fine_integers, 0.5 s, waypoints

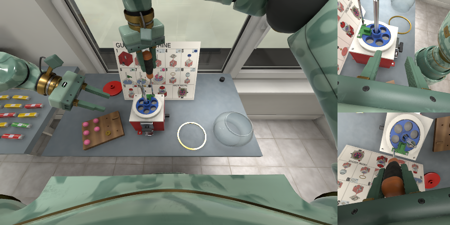R 497 69 299, 0 1 -100, -47 88 1, 29. L 390 226 236, -2 -80 -60, -100 2 0, 46. Base. Head 0 60. Camera 158 0 557, 50 0 -86, -1 -100 0
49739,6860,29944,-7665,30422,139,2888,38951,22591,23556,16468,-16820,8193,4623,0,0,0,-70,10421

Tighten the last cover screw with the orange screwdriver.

49916,6856,29970,-22776,21472,92,1897,38921,22602,23552,16467,-16847,8200,4623,23,-15,0,-70,10421
